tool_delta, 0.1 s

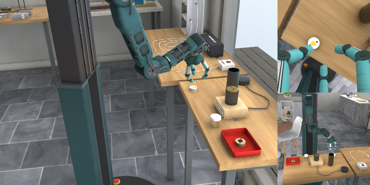R 261 683 1416, 17 98 13, 18 10 -98, 55, tips 0 -36 152, 31 18 153, -31 18 153. Base. Camera 1579, -2 47 88, 100 5 0

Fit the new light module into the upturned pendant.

R494469524494486492499t500501500i500500500m500500500
